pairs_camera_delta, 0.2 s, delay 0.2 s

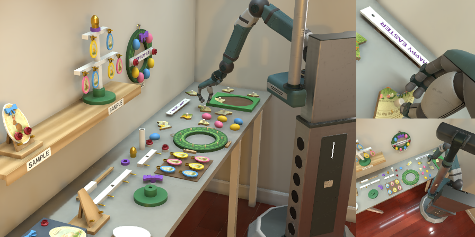R 146 -96 2798, 2 91 42, -86 -20 46, 17, tips 15 31 124, 24 63 125, 6 63 125. Base. Camera 1046, 1 -92 -39

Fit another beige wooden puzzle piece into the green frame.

position x=+1 y=+6 z=+4 rotation rx=-2.4 ry=+3.0 rz=+2.8 grip=-1 thumb thumb_x=+0 thumb_y=+0 thumb_z=+0 index index_x=+0 index_y=+0 index_z=+0 middle middle_x=+0 middle_y=+0 middle_z=+0 | base forward=+0 left=+0 turn_left=+0.0
